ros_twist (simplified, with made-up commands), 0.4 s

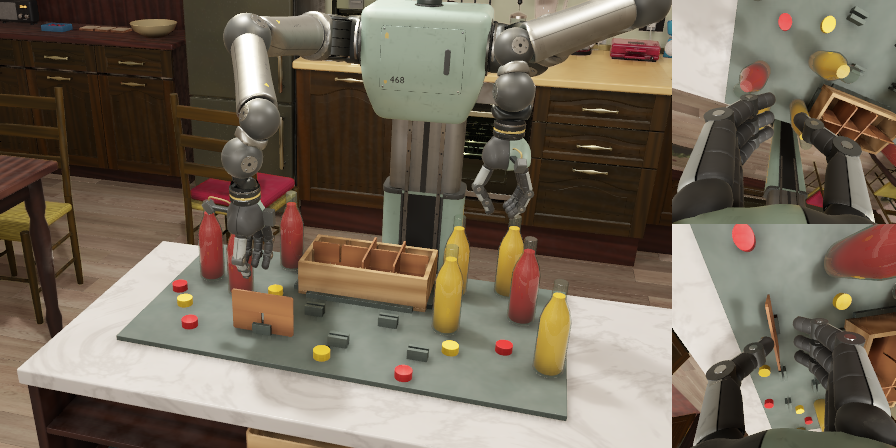R 646 -250 154, -9 0 -100, -99 7 9, 22, tips 0 -21 145, 23 19 146, 0 19 146, -23 19 146. L 481 221 270, 0 0 -100, 26 -97 0, 22, tips 0 21 145, 23 -19 147, 0 -19 147, -23 -19 147. Base. Camera 1870 228 824, -89 -22 -41, -25 97 1

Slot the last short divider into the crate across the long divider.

right_twist: {linear: {x: 0.039, y: -0.011, z: -0.048}, angular: {x: 0.00, y: 0.01, z: 0.09}}
right_gripper: {position: 0.022}
right_thumb: {thumb_x: 0.000, thumb_y: 0.000, thumb_z: 0.000}
right_index: {index_x: 0.000, index_y: 0.000, index_z: 0.000}
right_middle: {middle_x: 0.000, middle_y: 0.000, middle_z: 0.000}
right_ring: {ring_x: 0.000, ring_y: 0.000, ring_z: 0.000}
left_twist: {linear: {x: 0.000, y: 0.000, z: 0.000}, angular: {x: 0.00, y: 0.00, z: 0.00}}
left_gripper: {position: 0.022}
left_thumb: {thumb_x: 0.000, thumb_y: 0.000, thumb_z: 0.000}
left_index: {index_x: 0.000, index_y: 0.000, index_z: 0.000}
left_middle: {middle_x: 0.000, middle_y: 0.000, middle_z: 0.000}
left_ring: {ring_x: 0.000, ring_y: 0.000, ring_z: 0.000}
cmd_vel: {linear: {x: 0.000, y: 0.000}, angular: {z: 0.000}}
